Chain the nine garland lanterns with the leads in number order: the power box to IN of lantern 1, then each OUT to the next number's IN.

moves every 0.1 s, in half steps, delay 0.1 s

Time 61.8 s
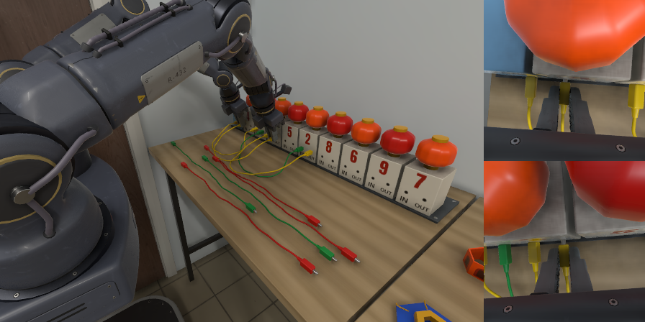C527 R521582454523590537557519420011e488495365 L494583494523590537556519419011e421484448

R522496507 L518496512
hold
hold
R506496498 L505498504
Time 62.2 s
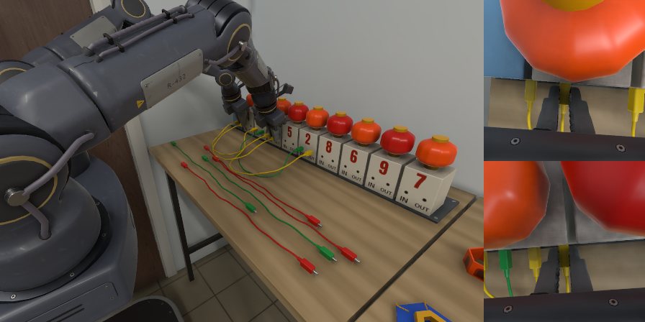C527 R522582455523590537556519419011e488497365 L494583494522591536556519419011e422486448

R495498493 L495500496
R493498493 L491500494e491490501
R494498492
hold
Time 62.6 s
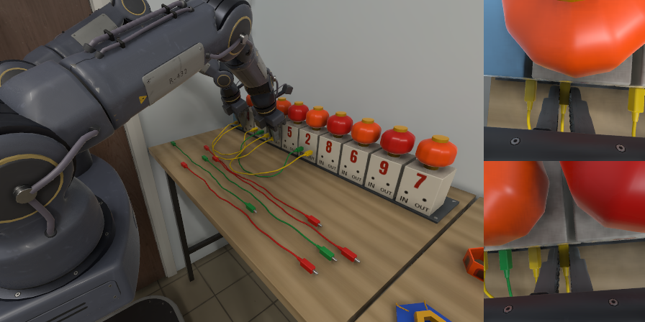C527 R522583455525589538556519419011e488494365 L494583494524589538556519419011e421483448

hold
R498498494498500501510 L498498497498498501510
R499498496 L498498497
hold
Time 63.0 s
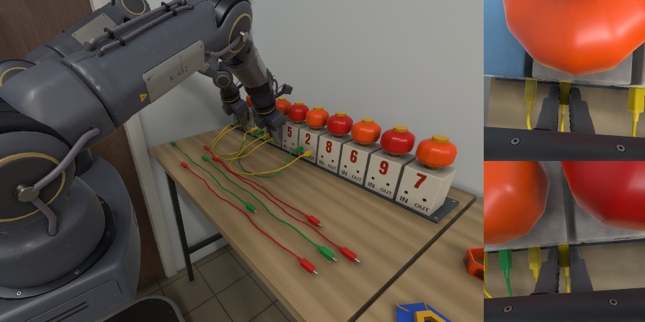C527 R522583455524589538556519420012e488494365 L494583494524590537556519419011e421483449

R499496496 L498498497
hold
R498496497 L500496497
R495490493 L497492495
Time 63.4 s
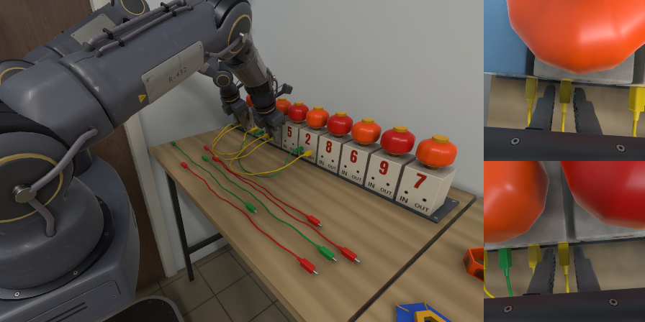C527 R522582454524589538556519419021e488494365 L493583494523590537556519420021e420484449

R490480490500502500500 L495486493
R483462480500512500500e493466490 L490476490502490499500
R477452467497522500500e479448491 L485470486500478497500
R480452445496530501500 L479462478500468497500
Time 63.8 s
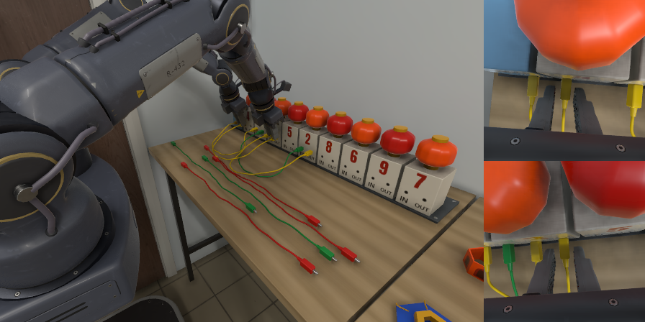C527 R519577452526589536551519416021e485486362 L492580493522590539560519422021e420479446

R490464424496536501500 L477460475499464496500
R499476410494540502500 L474464467501462494500
R503484407494538502500 L472474464499460496500
R506492405494538502500 L473482458499460496500
